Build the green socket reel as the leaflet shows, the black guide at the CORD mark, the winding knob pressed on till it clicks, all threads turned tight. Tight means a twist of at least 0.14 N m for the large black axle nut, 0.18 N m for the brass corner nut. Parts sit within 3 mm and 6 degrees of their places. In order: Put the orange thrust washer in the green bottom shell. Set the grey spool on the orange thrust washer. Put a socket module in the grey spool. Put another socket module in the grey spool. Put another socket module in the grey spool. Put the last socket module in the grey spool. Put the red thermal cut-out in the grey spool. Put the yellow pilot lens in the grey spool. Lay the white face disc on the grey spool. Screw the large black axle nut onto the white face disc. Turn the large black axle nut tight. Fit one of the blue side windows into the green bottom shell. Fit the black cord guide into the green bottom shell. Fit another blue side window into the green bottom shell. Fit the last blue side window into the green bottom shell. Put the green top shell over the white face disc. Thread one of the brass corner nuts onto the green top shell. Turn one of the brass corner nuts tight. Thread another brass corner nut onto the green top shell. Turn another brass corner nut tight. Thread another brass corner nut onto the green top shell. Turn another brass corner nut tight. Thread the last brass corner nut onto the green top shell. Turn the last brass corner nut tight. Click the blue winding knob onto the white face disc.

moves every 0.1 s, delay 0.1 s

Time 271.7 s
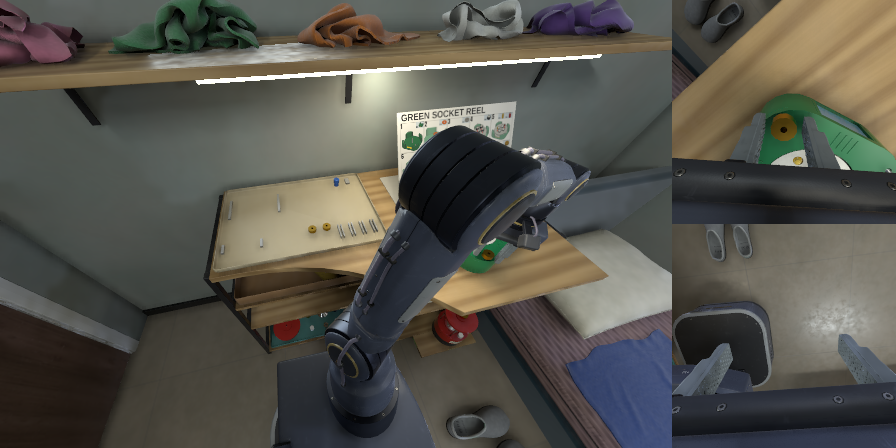C547 R605620161500600500520500402110e531537153 L594616329500600500413500549038e530533291 E578547

L499499500500478500500
L499499500500458500500
L499498500500447500500
L499498500500446500500
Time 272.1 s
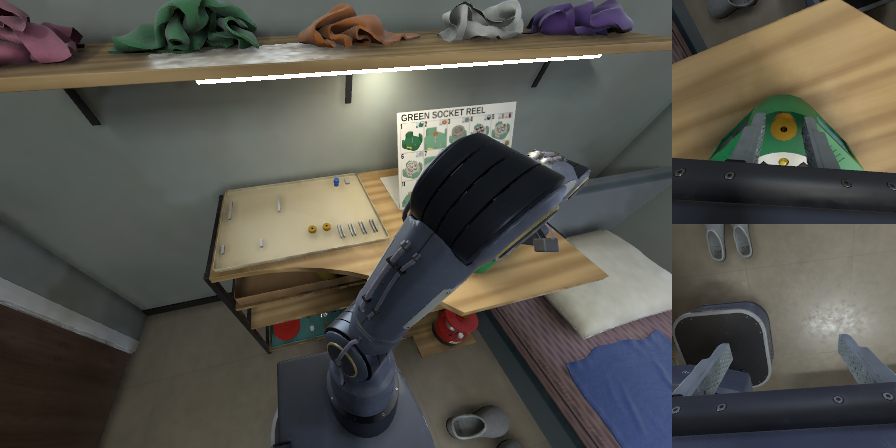C547 R605620161500600500520500402110e531537153 L594616329500600500400500502038e534534285 E578547

L499498500500444500500
L499499500500446500500
L499499500500444500500
L499499500500444500500e525513473
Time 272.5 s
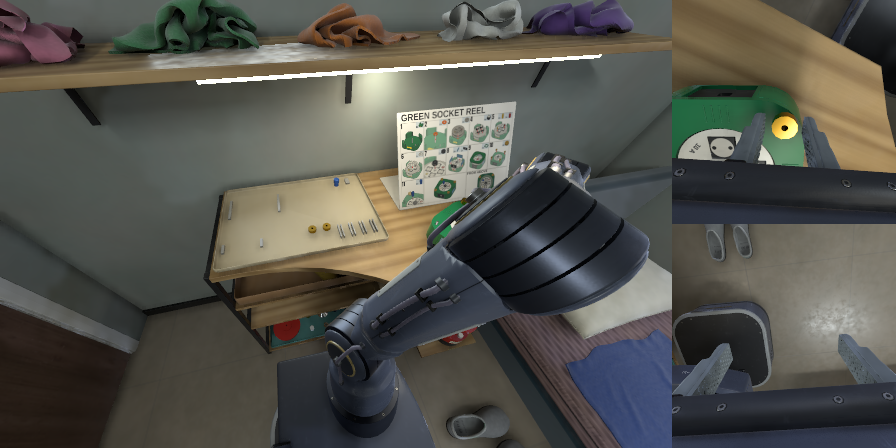C547 R605620161500600500520500402110e531537153 L594616329500600500429500429038e541537275 E578547

L499498500500446500500
L499498500500446500500
L499499500499445500500e526518479
L499500500499444500500
